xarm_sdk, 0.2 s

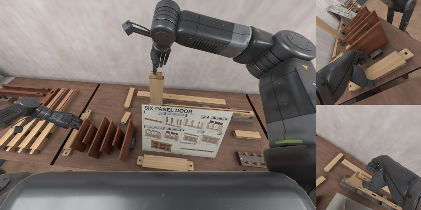R 481 14 374, -4 12 -99, 100 -6 -5, 40, tips 15 19 124, 21 74 125, 4 74 125, -13 75 122, -28 77 109. L 317 518 66, -1 0 -100, 8 100 0, 69, tips 15 -5 125, 21 -89 125, 4 -89 125, -13 -90 122, -27 -92 108. Base. Head 0 55. Camera 63 1 673, 57 0 -82, 0 -100 0
right.set_servo_cartesian([480.9, 14.0, 374.5, -177.0, -6.8, 86.1])
right.set_gripper_position(353)
right.move_thumb(14.8, 19.4, 124.1)
right.move_index(21.0, 74.3, 125.4)
right.move_middle(3.9, 74.2, 125.1)
right.move_ring(-12.7, 75.1, 121.7)
right.move_little(-27.7, 76.7, 109.3)
left.set_servo_cartesian([317.1, 517.8, 65.7, -179.9, -0.4, 175.3])
left.set_gripper_position(615)
left.move_thumb(14.9, -4.7, 124.6)
left.move_index(21.2, -89.5, 125.3)
left.move_middle(4.1, -88.9, 125.3)
left.move_ring(-12.7, -89.9, 121.6)
left.move_little(-27.4, -91.5, 108.4)
base.move(0.0, 0.0, 0.0)
head.move(-0.1, 54.9)

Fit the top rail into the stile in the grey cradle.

right.set_servo_cartesian([481.0, 14.1, 374.1, -177.0, -6.9, 86.0])
right.set_gripper_position(354)
right.move_thumb(14.7, 19.4, 124.0)
right.move_index(21.0, 74.4, 125.3)
right.move_middle(3.9, 74.2, 125.0)
right.move_ring(-12.6, 74.7, 121.7)
right.move_little(-27.6, 77.3, 109.1)
left.set_servo_cartesian([318.0, 517.5, 35.2, -179.9, -0.3, 175.3])
left.set_gripper_position(616)
left.move_thumb(15.0, -4.4, 124.6)
left.move_index(21.1, -89.7, 125.3)
left.move_middle(4.1, -89.0, 125.3)
left.move_ring(-12.8, -89.4, 121.6)
left.move_little(-27.4, -91.5, 108.8)
base.move(0.0, -0.1, 0.0)
